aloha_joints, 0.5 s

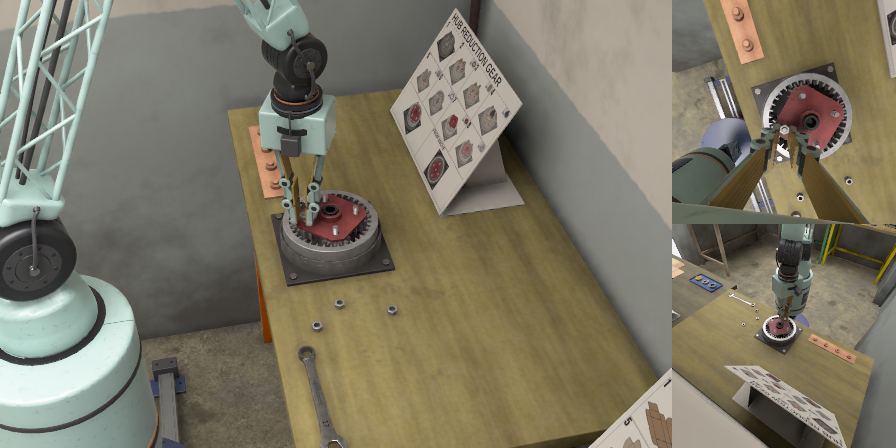R joints 70 20 136 0 23 -46, 197 -471 900, 0 0 -100, -42 -91 0, 17. Torso joints 29. Camera -1043 -289 1938, 74 -15 -65, -20 -98 -1
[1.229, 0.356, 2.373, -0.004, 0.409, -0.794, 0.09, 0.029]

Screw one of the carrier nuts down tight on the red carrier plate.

[1.224, 0.356, 2.373, 0.008, 0.413, -0.253, 0.07, 0.029]
